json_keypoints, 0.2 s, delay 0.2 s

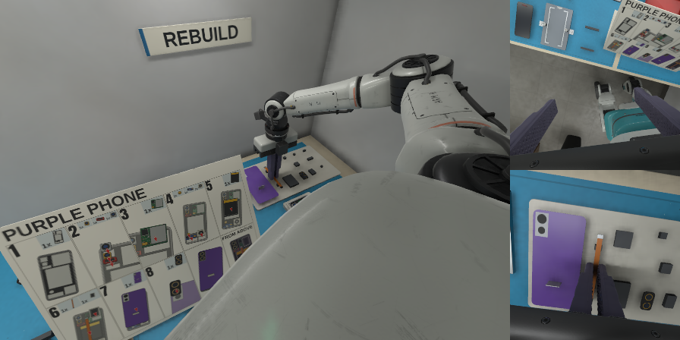R 408 -519 26, 0 0 -100, -39 -92 0, 8. L 329 176 509, 0 0 -100, 0 -100 0, 128. Base. Head -51 44. Camera 122 -64 565, 45 -56 -69, -78 -63 0
{"right": {"points": [408.7, -519.2, 146.1, 413.6, -506.4, 26.1, 402.8, -531.8, 26.1]}, "left": {"points": [328.6, 176.3, 629.3, 328.5, 102.4, 509.2, 328.5, 250.4, 509.4]}, "base": [0.0, 0.0, 0.000], "head": [-0.891, 0.768]}

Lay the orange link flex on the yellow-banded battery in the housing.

{"right": {"points": [375.1, -507.8, 176.0, 380.0, -494.8, 56.0, 369.0, -520.5, 56.0]}, "base": [0.1, 0.0, 0.000]}
